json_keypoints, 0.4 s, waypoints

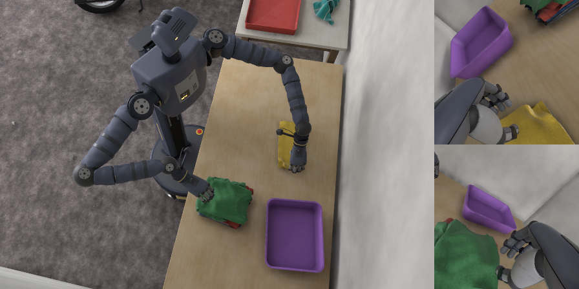R 458 -252 972, 30 7 -95, 93 22 31, 20, tips 15 29 124, 21 65 126, 4 65 125, -13 64 121, -27 66 109. L 627 163 830, -4 6 -100, -57 82 7, 30, tips 15 -24 124, 21 -69 125, 4 -70 125, -12 -69 122, -28 -71 110. Base. Camera 837 -553 2382, -32 32 -89, 74 67 -2
{"right": {"points": [422.2, -260.4, 1086.2, 439.5, -256.7, 965.8, 476.8, -247.8, 978.2], "thumb": [15.0, 29.4, 124.1], "index": [21.1, 64.5, 125.6], "middle": [4.0, 64.9, 125.4], "ring": [-12.8, 64.5, 121.2], "little": [-27.5, 66.5, 108.9]}, "left": {"points": [631.9, 156.1, 949.6, 613.2, 183.7, 831.6, 641.6, 142.5, 828.1], "thumb": [14.9, -24.3, 124.3], "index": [21.2, -69.3, 125.3], "middle": [4.0, -69.6, 125.0], "ring": [-12.3, -69.4, 122.1], "little": [-27.6, -71.5, 109.5]}, "base": [0.0, 0.0, 0.000]}

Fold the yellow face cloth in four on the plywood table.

{"right": {"points": [422.3, -260.5, 1086.2, 439.7, -256.8, 965.8, 476.8, -248.0, 978.1], "thumb": [14.8, 28.9, 124.2], "middle": [4.0, 64.8, 125.4], "ring": [-12.8, 64.1, 121.6], "little": [-27.4, 66.5, 108.9]}, "left": {"points": [633.2, 151.3, 921.1, 614.3, 179.0, 803.1, 642.9, 137.6, 799.6], "thumb": [15.0, -24.1, 124.3], "index": [21.2, -69.6, 125.3], "middle": [4.0, -69.7, 125.0], "ring": [-12.3, -69.5, 122.0], "little": [-27.6, -71.6, 109.5]}}
